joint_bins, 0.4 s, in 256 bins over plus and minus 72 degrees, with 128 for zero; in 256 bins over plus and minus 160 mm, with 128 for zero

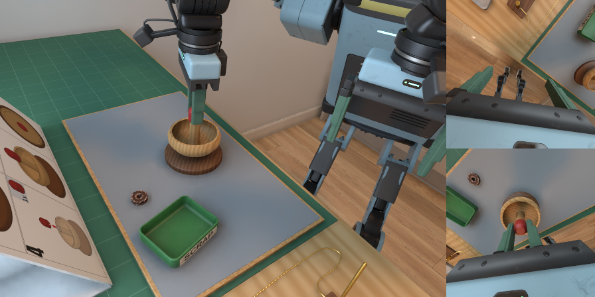R joints -28 126 62 105 106 -84 -90, 500 -308 113, 1 -1 -100, -70 -72 0, 25. L joints 136 9 -87 82 -75 97 -106, 502 -10 176, 0 0 -100, 0 -100 0, 110. Torso joints 366. Base. Camera 908 -41 426, -70 -35 -63, -51 86 9

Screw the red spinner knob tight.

133 130 121 128 130 132 207 0 128 128 128 128 128 128 128 255 127 128 128 128
